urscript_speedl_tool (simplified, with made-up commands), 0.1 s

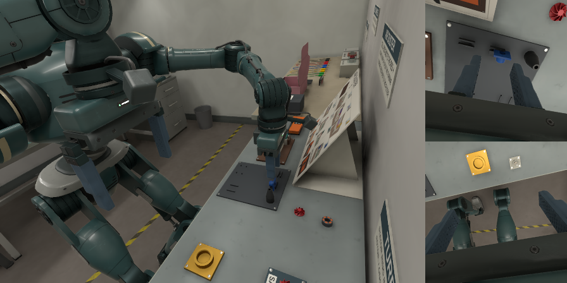R -138 178 265, 0 100 0, -48 0 -88, 110. L 105 378 495, 0 100 0, -46 0 -89, 41. Base. Camera 445, -8 48 87, 99 16 0

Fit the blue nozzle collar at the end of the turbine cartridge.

right: speedl(in_tool([0.000, 0.000, 0.000, 0.00, 0.00, 0.00]), a=5)
right: rq_move(0)
left: speedl(in_tool([0.001, 0.022, 0.041, 0.00, 0.00, 0.00]), a=5)
left: rq_move(159)
set_base([0.000, 0.000, 0.00])
